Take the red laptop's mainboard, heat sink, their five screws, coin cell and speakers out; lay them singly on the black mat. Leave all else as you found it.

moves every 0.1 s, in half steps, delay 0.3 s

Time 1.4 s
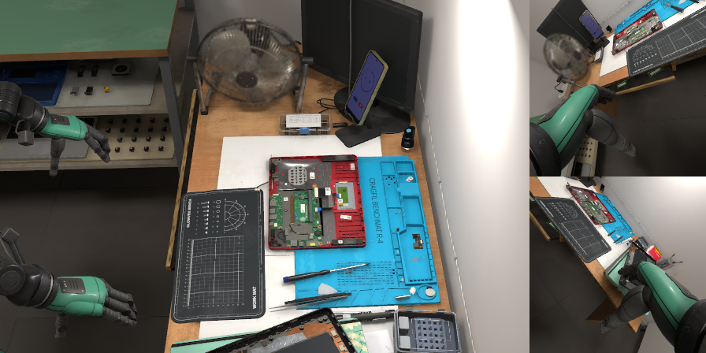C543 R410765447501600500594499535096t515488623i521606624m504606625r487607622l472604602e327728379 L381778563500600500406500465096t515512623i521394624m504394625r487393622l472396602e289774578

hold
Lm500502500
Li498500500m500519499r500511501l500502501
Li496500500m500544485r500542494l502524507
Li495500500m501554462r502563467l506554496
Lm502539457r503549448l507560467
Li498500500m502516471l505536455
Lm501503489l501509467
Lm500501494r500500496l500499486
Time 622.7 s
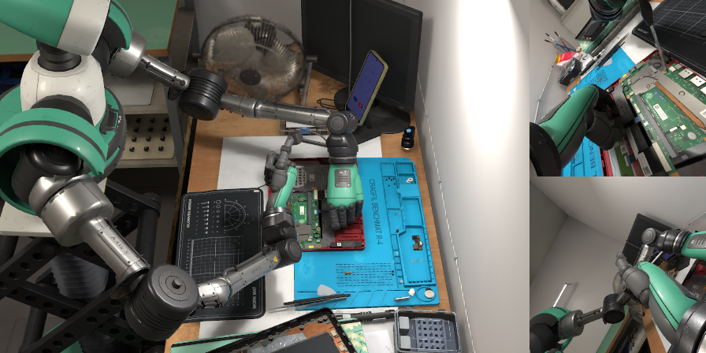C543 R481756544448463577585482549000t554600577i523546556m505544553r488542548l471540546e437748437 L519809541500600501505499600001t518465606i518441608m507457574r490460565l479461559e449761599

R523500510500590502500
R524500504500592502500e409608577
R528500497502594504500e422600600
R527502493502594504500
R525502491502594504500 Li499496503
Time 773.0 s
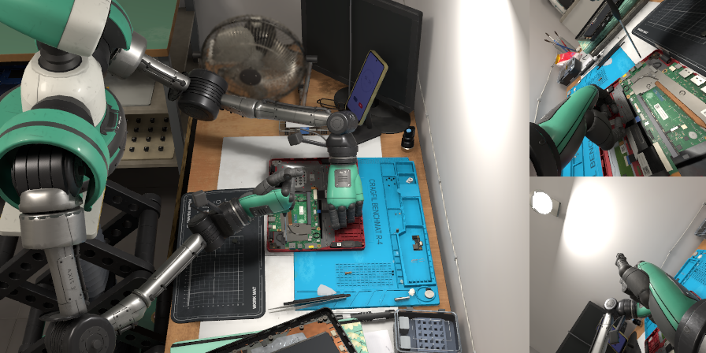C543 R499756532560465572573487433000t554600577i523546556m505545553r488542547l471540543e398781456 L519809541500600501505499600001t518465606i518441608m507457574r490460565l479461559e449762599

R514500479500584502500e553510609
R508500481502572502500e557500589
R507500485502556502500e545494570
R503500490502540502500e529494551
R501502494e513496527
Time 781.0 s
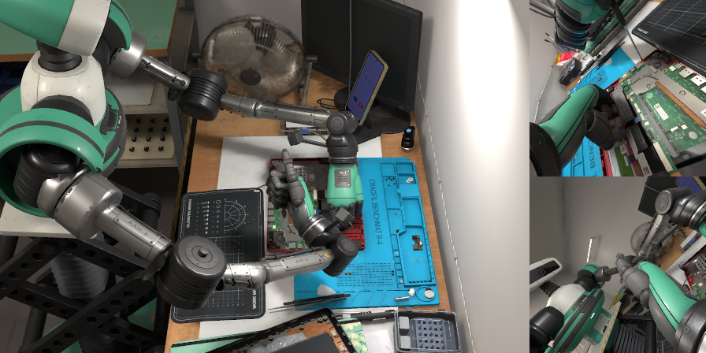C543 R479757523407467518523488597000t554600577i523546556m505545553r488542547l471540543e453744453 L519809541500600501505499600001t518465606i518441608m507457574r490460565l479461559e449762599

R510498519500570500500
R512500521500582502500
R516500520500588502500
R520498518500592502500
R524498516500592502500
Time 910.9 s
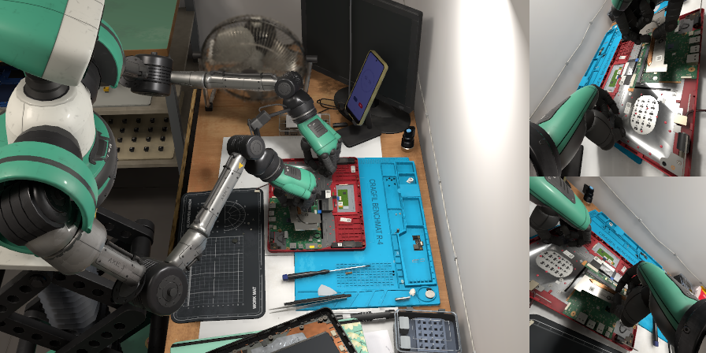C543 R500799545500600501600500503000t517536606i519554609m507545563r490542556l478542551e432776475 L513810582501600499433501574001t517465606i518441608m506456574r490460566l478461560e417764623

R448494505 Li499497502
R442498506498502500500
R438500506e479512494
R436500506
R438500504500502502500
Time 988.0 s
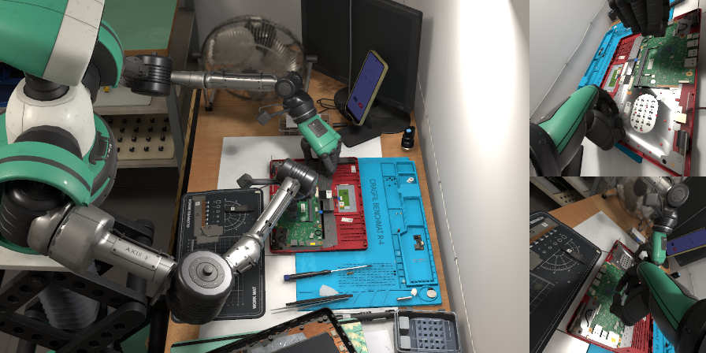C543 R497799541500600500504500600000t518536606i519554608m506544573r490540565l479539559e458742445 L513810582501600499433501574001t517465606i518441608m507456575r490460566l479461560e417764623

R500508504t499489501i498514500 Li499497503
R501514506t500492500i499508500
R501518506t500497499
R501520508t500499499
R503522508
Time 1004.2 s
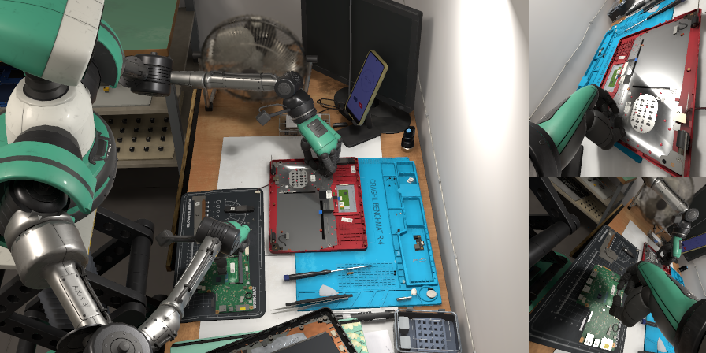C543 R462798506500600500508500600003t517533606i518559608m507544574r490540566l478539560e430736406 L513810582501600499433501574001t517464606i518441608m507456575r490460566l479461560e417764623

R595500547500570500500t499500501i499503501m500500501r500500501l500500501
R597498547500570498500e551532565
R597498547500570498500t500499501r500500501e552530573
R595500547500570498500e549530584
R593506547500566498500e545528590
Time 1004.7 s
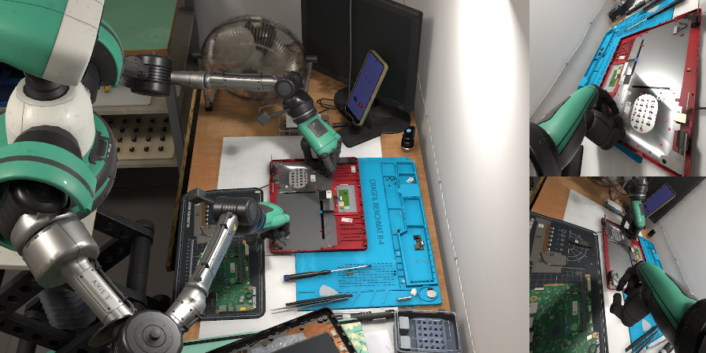C543 R486796518499600500563501578000t517536606i518558607m507544574r490540566l479539559e442743419 L513810582501600499433501574001t517464606i518441608m507456575r490460566l479461560e417764623

R589512545500560498500
R580526538500544498500
R567540531498528498500
R548546521
R530544515500504498500
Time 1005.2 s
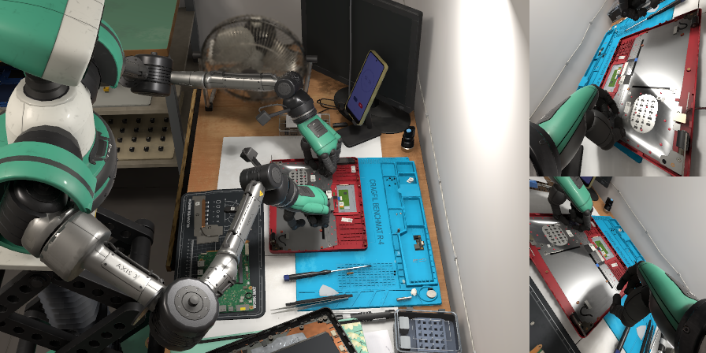C543 R508798529499600501593501536001t518535606i518559607m507544574r490540566l479539560e452750441 L513810582501600499433501574001t517464606i518441608m507456575r490460566l479461560e417764623

R515532507 L498508500
R504522504
hold
hold
hold
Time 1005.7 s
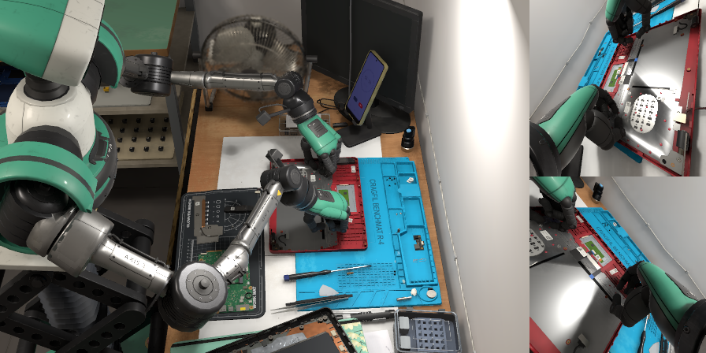C543 R516807532500600500595500530001t518535606i518559607m507544574r490540566l479539560e453753448 L513810582501600499433501574001t517464606i518441608m507456575r490460566l479461560e417764623

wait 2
R500502500
R500508500
R500510500
R500512500
R502510500
R502508500
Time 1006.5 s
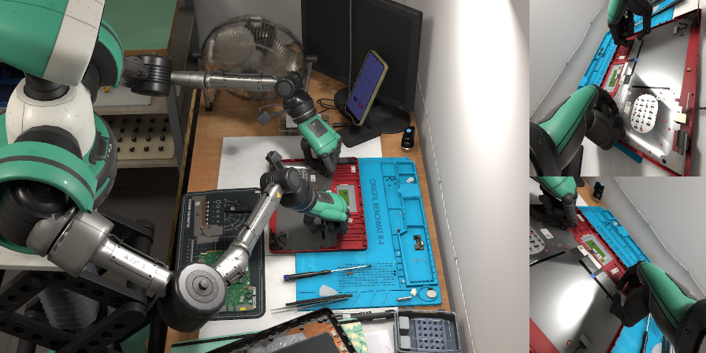C543 R515808532500600500595500530001t518535606i518559607m507544574r490540566l479539560e453753448 L513810582501600499433501574001t517464606i518441608m507456575r490460566l479461560e417764623

R500506502
hold
R500504500
R502506500
hold
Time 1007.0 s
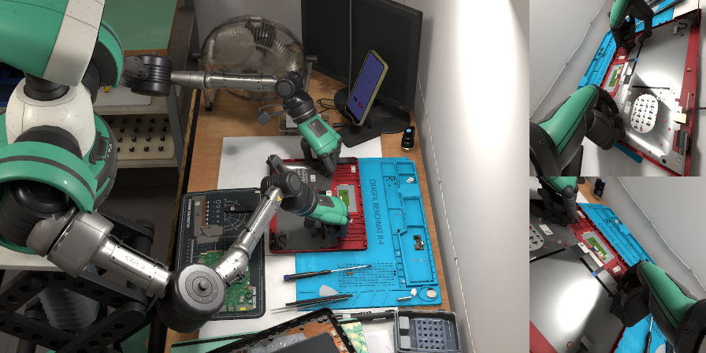C543 R515810532500600500595500530001t518535606i518559607m507544574r490540566l479539560e453754449 L513810582501600499433501574001t517464606i518441608m507456575r490460566l479461560e417764623

R500500500 Li499497502
Ri500501501
hold
hold
hold
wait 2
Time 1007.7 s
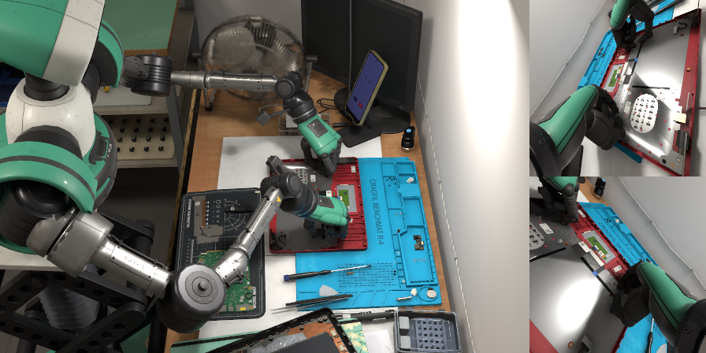C543 R515811532500600500595500530001t518535606i519559608m507544574r490540566l479539560e452754449 L513810582501600499433501574001t517464606i518441608m507456575r490460566l479461560e417764623

R500502500
R500506500
R500508500
R500510500i499501501
R500510500 L500510500
hold
R500510500
Lt500501500
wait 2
Ri499502502 L500502500t500504500i499493502
Lt500508501i498488502
L500496500i498487501
L500488500t500504500i499490501
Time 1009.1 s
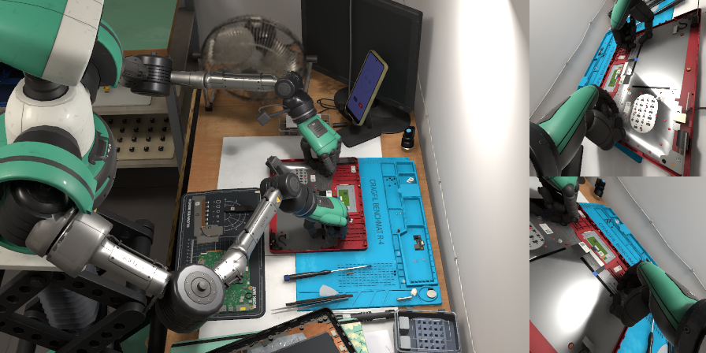C543 R515811532501600501595499530001t518535606i518558607m507544574r490540566l479539560e452754449 L512810582501600500433501574003t517466606i518440608m507456575r490460566l479461560e417764623

L502480500
Rt499500500 L502478500i500503499
Ri499503503 L500484502i501506499
L500490502
hold
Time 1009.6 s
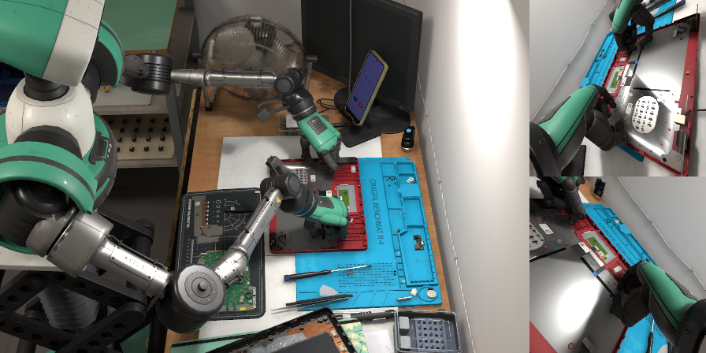C543 R516811532501600501595499530001t518535606i518558607m507544574r490540566l479539560e452754449 L512808582500600500433500574016t517473607i517427609m507456575r490460566l479461560e417763624

Rt501500500
hold
Ri499504503
hold
L502500500
hold
L504502500
Ri499505503
hold
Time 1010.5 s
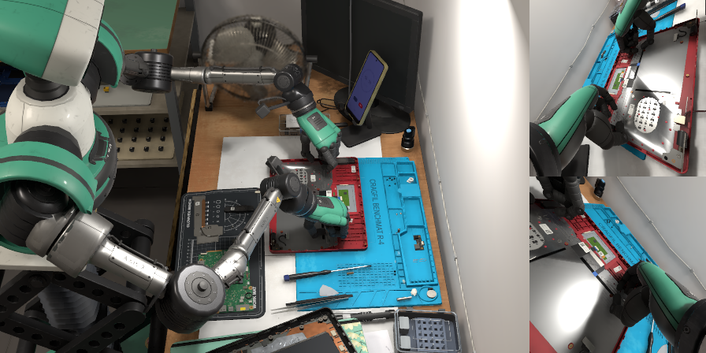C543 R516811532501600501595499530001t518535606i518558608m507544574r490540566l479539560e452754449 L512806582500600500433500574013t517473607i517432608m507456575r490460566l479461560e418763624

hold
R500508500 Le499512490
Le495532468
R500510500 Le495546448
Le496548438
Le499546432
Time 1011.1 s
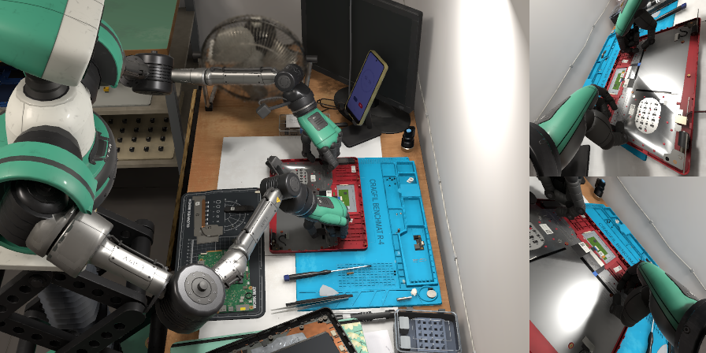C543 R515811532501600501595499530001t518535606i518558608m507544574r490540566l479539560e452754449 L513806582500600500433500574013t517473607i517432608m507456575r490460566l479461560e418765622

R500508498 Le503542427
Ri499505503 Le507536425
R500510500 Le508530423
L500502500e511522429
R500508500 Le507512453
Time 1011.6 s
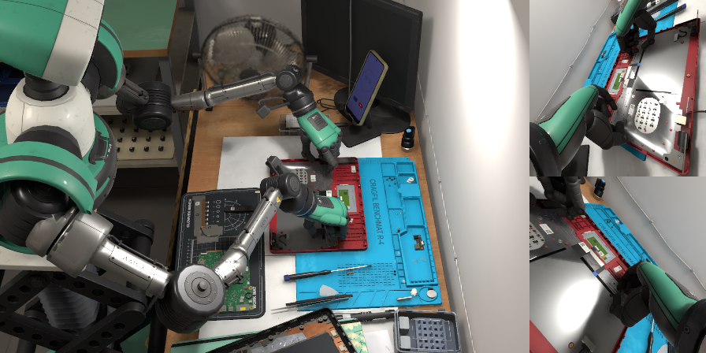C543 R515811532501600501595499530001t518535606i518559608m507544574r490540566l479539560e452754449 L513806582500600499433501574013t517473607i517432608m507456575r490460566l479461560e417775608

hold
L502500502
R500510500
hold
R500508498 L502500500500502500500
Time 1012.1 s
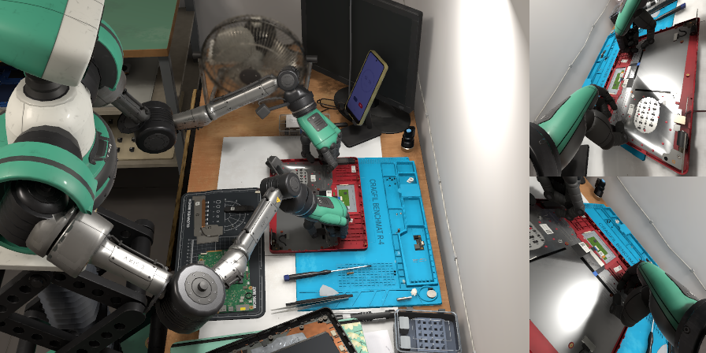C543 R515811532501600501595499530001t518535606i518559608m507544574r490540566l479539560e452754449 L513806582500600500433501574013t517473607i517432608m507456575r490460566l479461560e419780595

L504500502500506502500
L506500503502514502500
R500510500 L509500507504522502500
L511502509504530502500
L515500509504534502500
L515500509504538504500
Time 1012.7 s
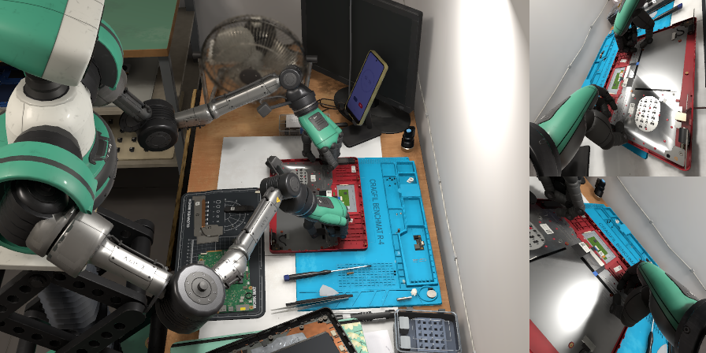C543 R515811532501600501595499530001t518535606i518559608m507544574r490540566l479539560e452754449 L513806583500600500436500577013t517473607i517432608m507456575r490460566l479461560e421779596

L515500511504538504500
L515500511506538501500
L515502511506538501500
L515502509506538503500
L515502509506536503500
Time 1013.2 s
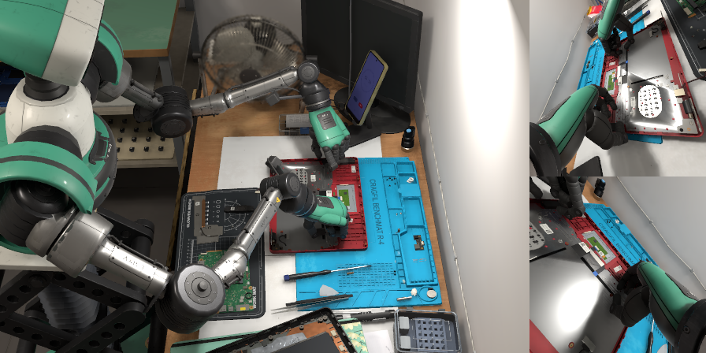C543 R515811532501600501595499530001t518535606i518559608m507544574r490540566l479539560e452754449 L516806585499600505465494594013t517473607i517432608m507456575r490460566l479461560e432770600

L513500509504534502500
L511502509504530502500
L511504507504524502500
L506506503502516502500
L504504502
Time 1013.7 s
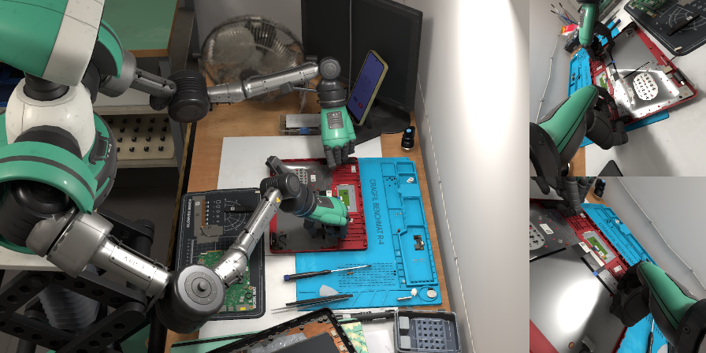C543 R515811532501600501595499530001t518535606i518559608m507544574r490540566l479539560e452754449 L520806588500599510496490599013t517473607i517432608m507456575r490460566l479461560e442761600

L502502500500502500500
hold
hold
L500502502
hold
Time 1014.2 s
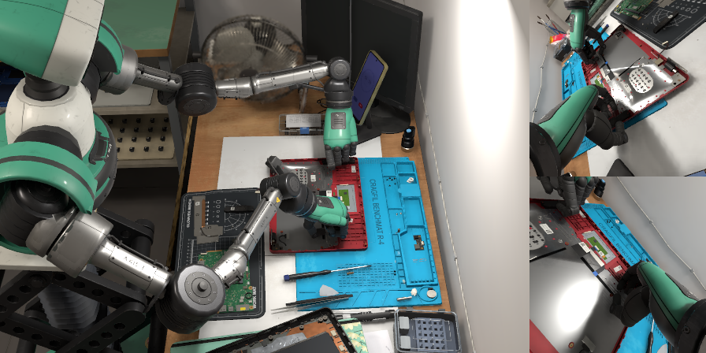C543 R515811532501600501595499530001t518535606i518559608m507544574r490540566l479539560e452754449 L521807589500599512506488599013t517473607i517432608m507456575r490460566l479461560e444758600

hold
L502500500
Ri499505504
L500500502498500500500
L501502508490500499500
L499502510486498499500
L501504508
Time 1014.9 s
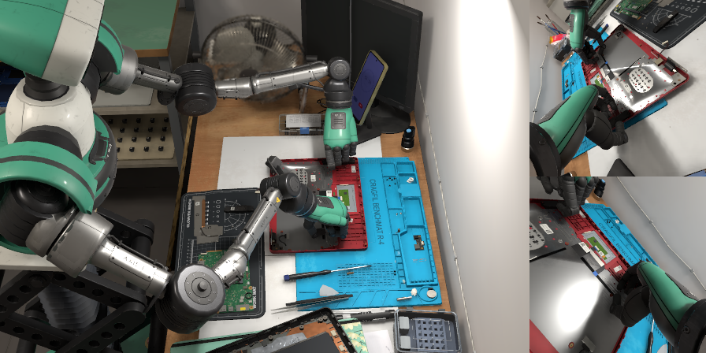C543 R515811532501600501595499530001t518535606i518559608m507544574r490540566l479539560e452754449 L521807589500599512506488599013t517473607i517432608m507456575r490460566l479461560e444758600

L500506502
R500508498 L502506500
L502506500
L502506500
R500510500 L500506500
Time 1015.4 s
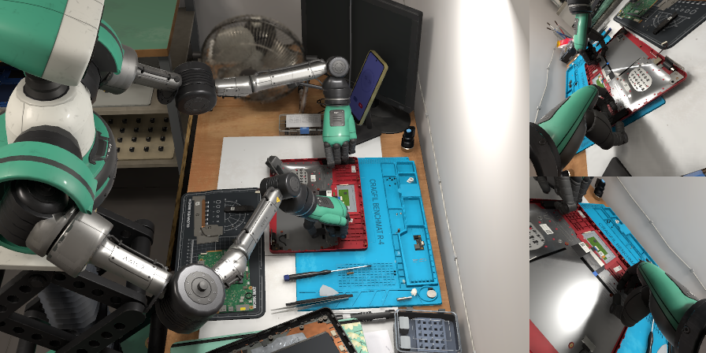C543 R515811532501600501595499530001t518535606i518559608m507544574r490540566l479539560e452754449 L521808590501600505505495600013t517473607i517432608m507456575r490460566l479461560e444758601

L500506500
Ri498505503
L502506502
L502506500
R500508498 L502506500
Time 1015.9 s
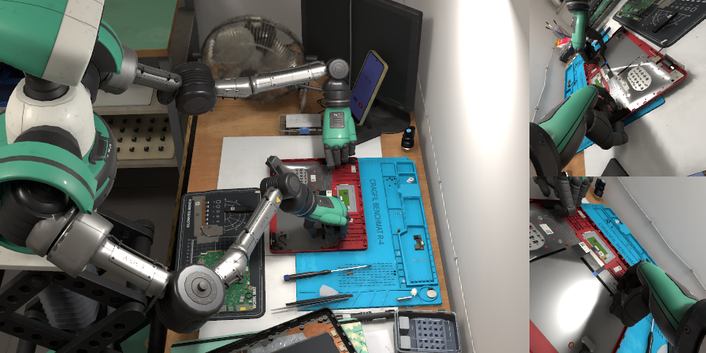C543 R515811532501600501595499530001t518535606i518559608m507544574r490540566l479539560e452754449 L521809590501600506505494600013t517473607i517432608m507456575r490460566l479461560e444758601

L500506500
L502500500
R502510500
Ri499504502 Li499500500
L500502500
hold
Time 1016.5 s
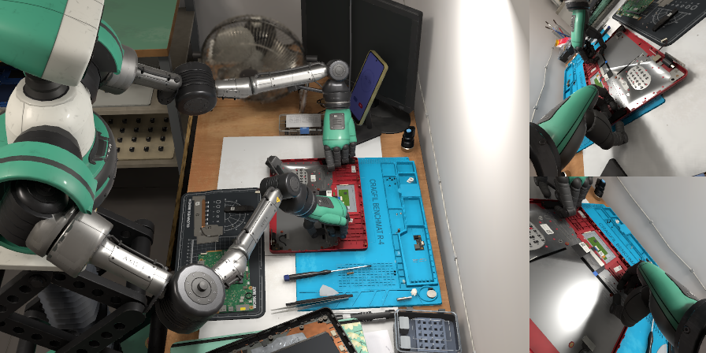C543 R515811532501600501595499530001t518535606i518559608m507544574r490540566l479539560e452754449 L521810590501600505505495600013t517473607i518433608m507456575r490460566l479461560e444758600

hold
Lt500499500i500501500
Lt500495500i500505500
hold
Li500505500
Li500505500
Lt500499500i500499500
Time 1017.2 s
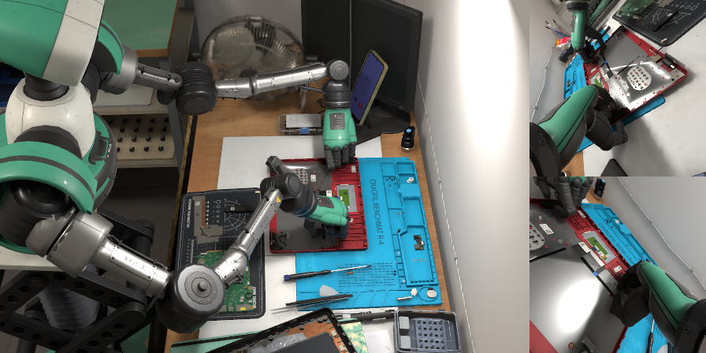C543 R516811532501600501595499530001t518535606i518559608m507544574r490540566l479539560e452754449 L521810590501600506505494600009t517470607i518436608m507456574r490460566l479461560e444758600

Lt501500498i501503498m500500499r500500499l500500499
Lt501499498i501504498m500500497r500500498l500500498
L500502502t501498498i501505498r500500497l500500498
Lt500497499i501506498m500500497r500500497l500500498
Ri499505503 Lt500496499m500500497r500500497l501499498
Lt500496498i501507497m500500497r500500497l501499498
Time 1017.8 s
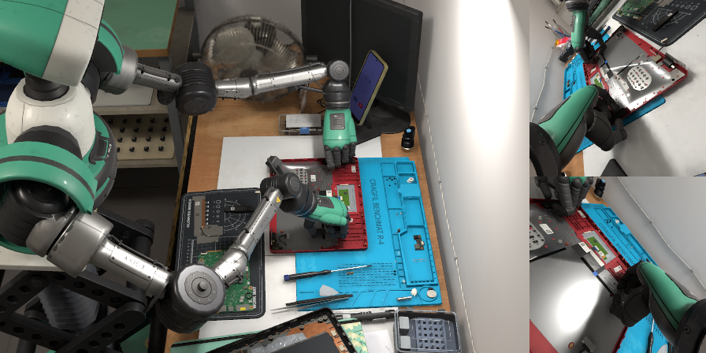C543 R515811532501600501595499530001t518535606i518559608m507544574r490540566l479539560e452754449 L521810589501600506505494600006t518468606i518438608m507456572r490460564l479461558e444758600

L502500500t500495498i501508497m500500497l500499498
Lm500500497r500499498l500500498
Lt500494497i501509496m500500497r500499498l500500498
L500502502t501493496r500499498l500499498
Ri498505504 Lt501492496i502510495m500499498r499499498l500499498
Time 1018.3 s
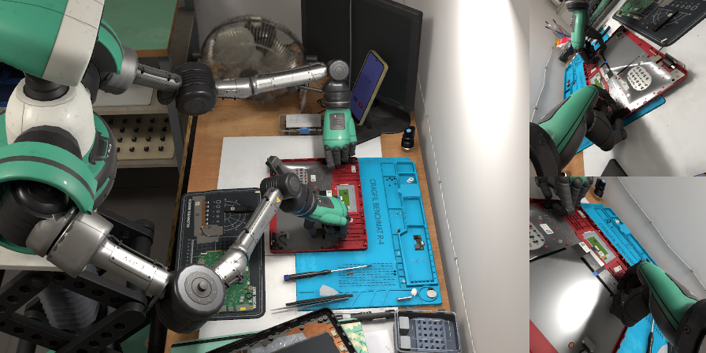C543 R515811532501600501595499530001t518535606i518559608m507544574r490540566l479539560e452754449 L521809589500600506505494600006t518468606i518438608m507456567r490460560l479460555e444758600

Lm500499498r499499498
L502502502498500500500l500499498
L502500502494500501500m500500499r500499498
L500500502490500501500m500500499
L500500502488500501500r500499499
L500500502488500501500
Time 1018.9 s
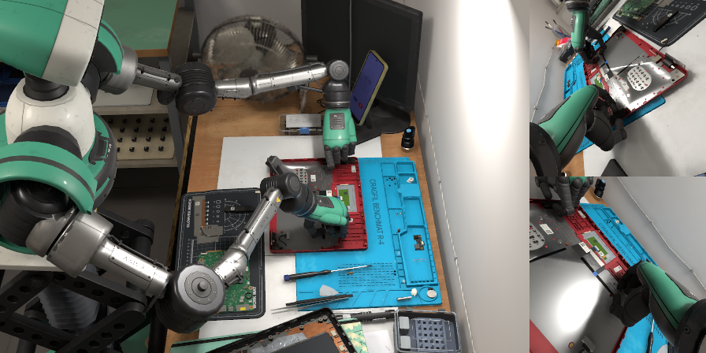C543 R515811532501600501595499530001t518535606i518559608m507544574r490540566l479539560e452754449 L521809589501600505505495600006t518468606i518439608m507455564r490458557l478459551e445758600

L502498502488500501500i502510494
L502498502490500501500
hold
hold
L500500500
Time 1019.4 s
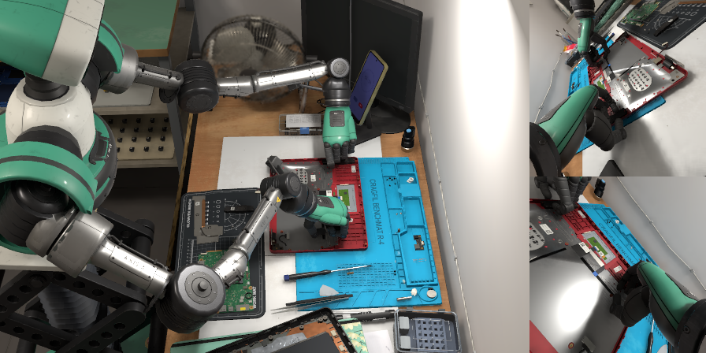C543 R516811532501600501595499530001t518535606i518559608m507544574r490540566l479539560e452754449 L521809589500600495505505600006t518468606i518439609m507455563r490457556l478458551e446756601

hold
hold
hold
Ri499505503
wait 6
Ri499506503
hold
hold
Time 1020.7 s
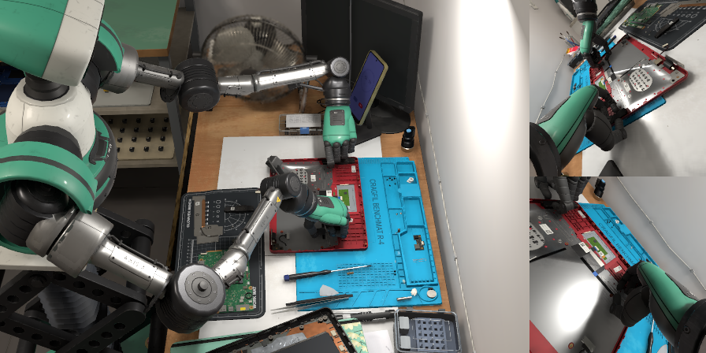C543 R516811532501600501595499530001t518535606i518559608m507544574r490540566l479539560e452754449 L521809589500600494505506600006t518468606i518439609m507455563r490457556l478458551e446756601

Ri498506503
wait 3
Lt500493497
hold
hold
Li502510494
Lt500492496
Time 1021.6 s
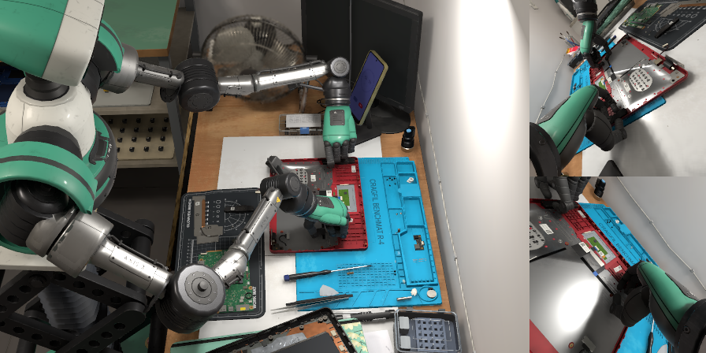C543 R515811532501600501595499530001t518535606i518559608m507544574r490540566l479539560e452754449 L521809589500600494505506600006t518468606i518439608m507455563r490457556l478458551e446756601

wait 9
Ri499505503
hold
hold
Lt500493497
Lt500496498i500505497
Lt500501500i500499500
hold
Lt500502500i500498500
Lt500503500i500497500
Ri499505504 Lt500504500i500496500m500500501
Lt500502500m500501505r500501502l500501501
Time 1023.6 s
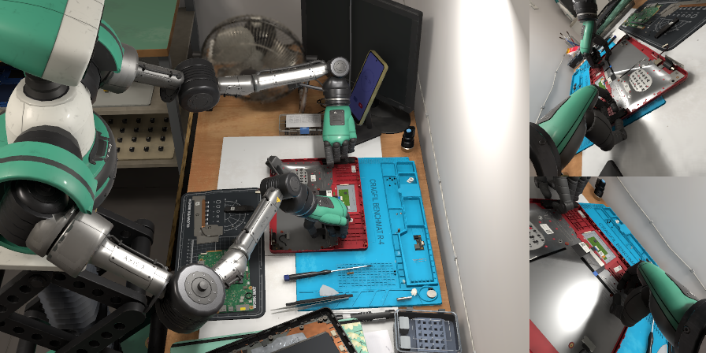C543 R515811532501600501595499530001t518535606i518559608m507544574r490540566l479539560e452754449 L521809589500600494505506600007t518469606i519438608m507455563r490457556l478458551e446756601

Li499499500m500500506r500502506l501502505
Lm500500506r500501504l500501504
Lm500500506l500500504
Lm500501505r500502503l501501504
Lr500502504
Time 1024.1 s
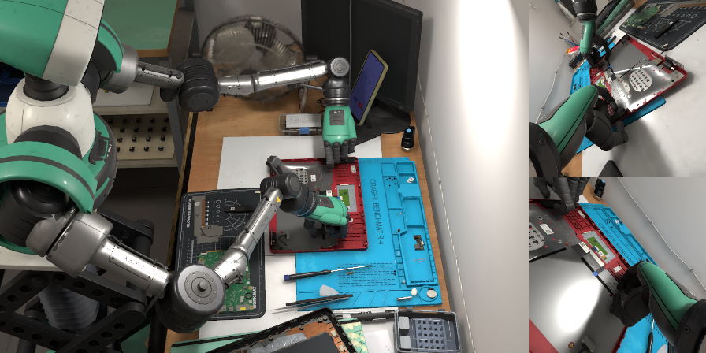C543 R516811532501600501595499530001t518535606i518559608m507544574r490540566l479539560e452754449 L521809589500600494505507600012t518472606i518434608m507456569r490459561l478460555e446756601

Ll501501503
Ri498505503 L502498500r500500502
L502496500502500500500i500501499r500499502
L502492500504500500500t499498500i500502499r500499501
L502490500506500499500t500496499i501505498m500500498r500499499l500500498
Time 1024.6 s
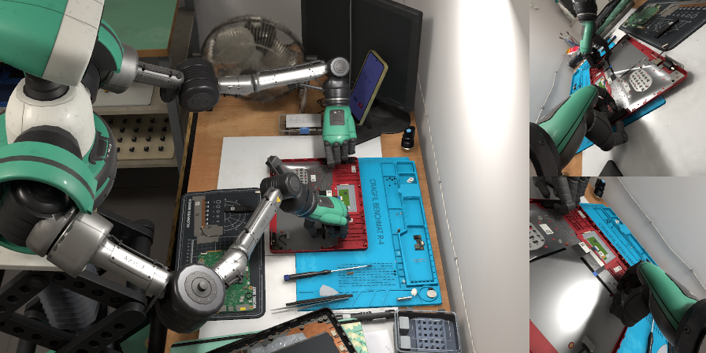C543 R516811532501600501595499530001t518535606i518559608m507544574r490540566l479539560e452754449 L521809589500600494505507600012t518472606i518434608m507457574r490461565l479461559e446756601

L506488499508500499500t500498500i500501500m499500500r500499500l500500499
L514490497510500497500t500500501i500499501r500500501l500500501
L521492494508498495500t500501501l500500501
L527496493505498493500t500501500m500500501
L524500496503498494500
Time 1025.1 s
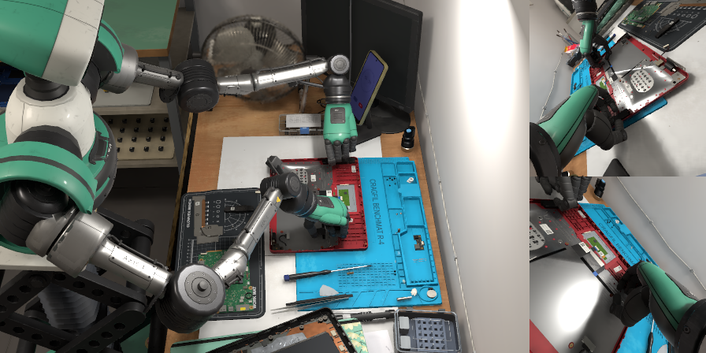C543 R516811532501600501595499530001t518535606i518559608m507544574r490540566l479539560e452754449 L522806589501600499505501600008t517470606i518436607m506457573r490459566l479461559e446756601

L518504496
hold
L506502497500500498500
hold
L500500500
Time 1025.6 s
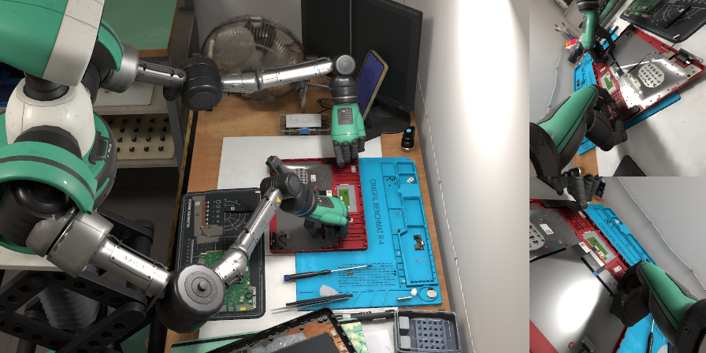C543 R516811532501600501595499530001t518535606i518559608m507544574r490540566l479539560e452754449 L527806588505600502504498600009t517470606i518436608m506457574r490460566l479461560e448754599

hold
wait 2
L502502502
L504504504
L505506506
L502508504
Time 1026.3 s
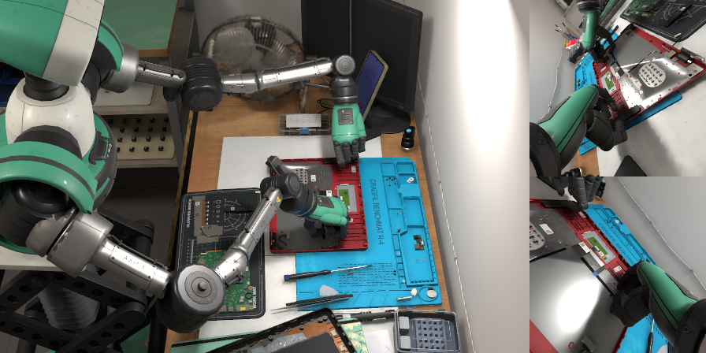C543 R516811532501600501595499530001t518535606i518559608m507544574r490540566l479539560e452754449 L527806588506600502504498600009t517470606i518436608m506457574r490460566l479461560e448754599

L502506502
L502506500
L502506500
L502506500
L502504500
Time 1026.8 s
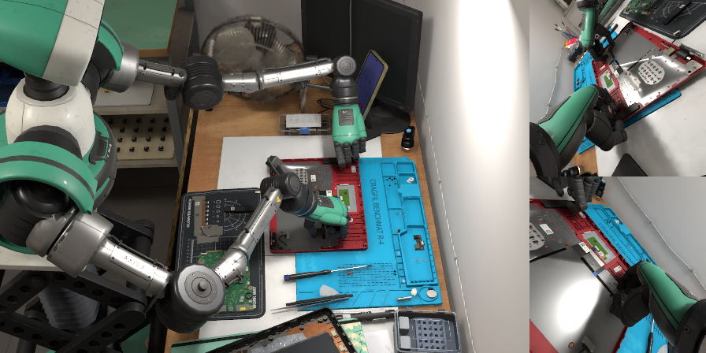C543 R516811532501600501595499530001t518535606i518559608m507544574r490540566l479539560e452754449 L527807589505600502504498600009t517470606i518436608m506457574r490460566l479461560e449753599

L500504500
L500506500
L500506500
L502506500
L502506500
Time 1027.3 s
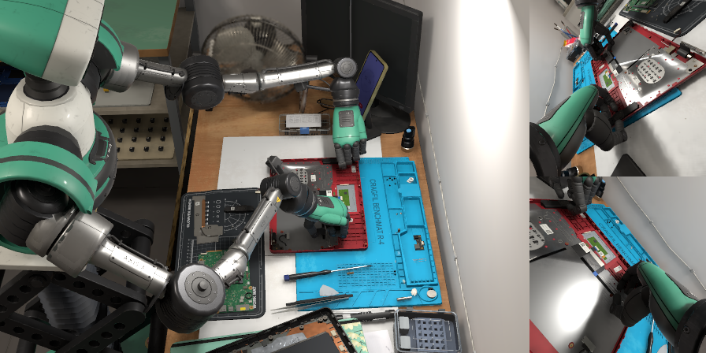C543 R516811532501600501595499530001t518535606i518559608m507544574r490540566l479539560e452754449 L527809589505600502504498600009t517470606i518436608m506457574r490460566l479461560e449753599

L502506500
hold
Ri499505502 L500500500
hold
hold
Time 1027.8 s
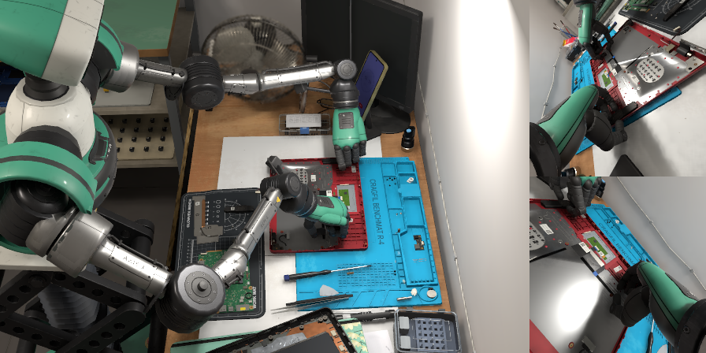C543 R515811532501600501595499530001t518535606i518559608m507544574r490540566l479539560e452754449 L527810589506600502504498600009t517471606i518436608m506457574r490460566l479461560e449753599

hold
R500508498
Ri499504503
L502502500
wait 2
L502504500
Li499500500
Ri499503503
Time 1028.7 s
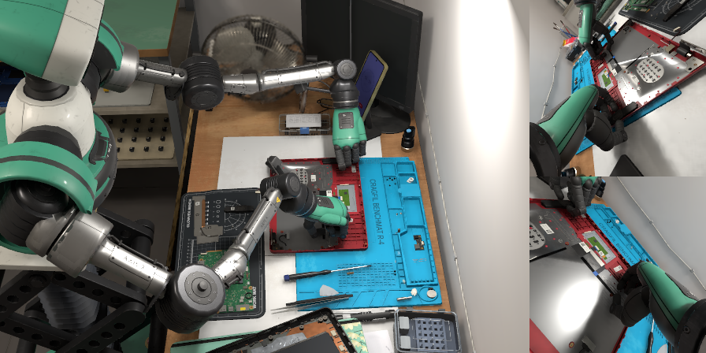C543 R515811532501600501595499530001t518535606i518559608m507544574r490540566l479539560e452754449 L527810589506600502504498600009t517471606i518436608m506457574r490460566l479461560e449753599

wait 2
Li500505500
hold
Li501505500
L500502502t500498500i500501500
Lt500495498i500502498m500500498r500500498l500500499
Ri499503503 Lt500494498i500503498m500500497r500500497l501500497
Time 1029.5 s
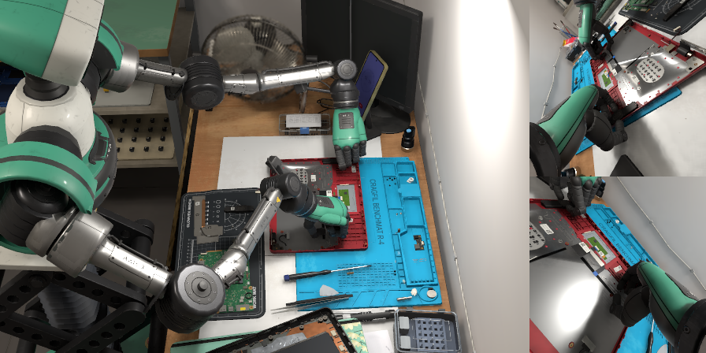C543 R515811532501600501595499530001t518535606i518559608m507544574r490540566l479539560e452754449 L527810589506600502504498600008t518471607i518439608m506457574r490460566l479461560e449753598

R500510498 Lt500494498i501506498m500500497r500500497
Li501507498m500500497r500500497l501499497
Lt500494497i501507497m500500497r500500497
Lm500500497r500500497l500500498
Lm500500497r500500497l500500498
hold
